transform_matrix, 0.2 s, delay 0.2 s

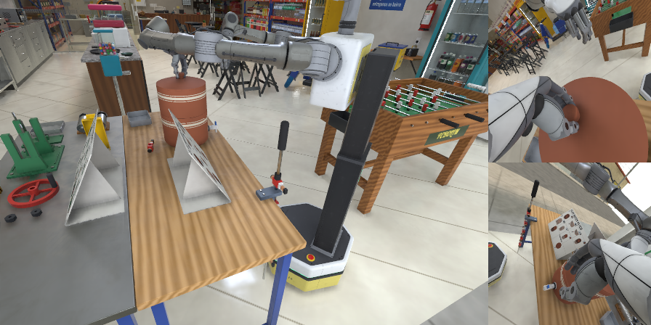R 645 18 1189, 0 0 -100, -27 96 0, 36, tips 14 25 134, 25 77 136, 6 77 136, -11 43 71. L 760 260 1164, -4 7 -100, -17 98 8, 27, tips 15 -30 134, 26 -74 136, 7 -72 135, -12 -46 60. Base. Camera -190 1180 1481, 43 -72 -54, -85 -53 4
right matrix: -0.964 -0.266 0.002 0.645 -0.266 0.964 0.001 0.018 -0.002 0.000 -1.000 1.189; gripper: 0.036; thumb: 0.014 0.025 0.134; index: 0.025 0.077 0.136; middle: 0.006 0.077 0.136; ring: -0.011 0.043 0.071
left matrix: -0.984 -0.174 -0.043 0.760 -0.177 0.982 0.070 0.260 0.030 0.076 -0.997 1.164; gripper: 0.027; thumb: 0.015 -0.030 0.134; index: 0.026 -0.074 0.136; middle: 0.007 -0.072 0.135; ring: -0.012 -0.046 0.060
base: 0.000 0.000 0.000

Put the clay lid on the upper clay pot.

right matrix: -0.964 -0.266 0.002 0.645 -0.266 0.964 0.001 0.018 -0.002 0.000 -1.000 1.190; thumb: 0.015 0.025 0.134; index: 0.025 0.077 0.135
left matrix: -0.984 -0.174 -0.044 0.759 -0.177 0.981 0.075 0.259 0.030 0.081 -0.996 1.161; gripper: 0.014; thumb: 0.015 -0.030 0.133; index: 0.026 -0.074 0.135; middle: 0.007 -0.073 0.135
